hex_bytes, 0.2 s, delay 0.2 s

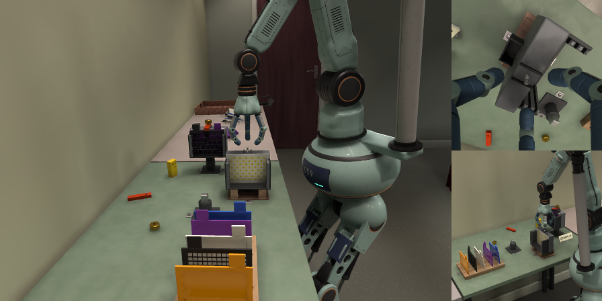R 63 267 927, 0 100 0, -8 0 -100, 54, tips 0 -36 147, 30 17 146, -30 17 146. Base. Camera 1222, -1 31 95, 100 4 0

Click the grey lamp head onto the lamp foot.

7F785B8F77FC7F17F394A800800800800800800800800800800800800
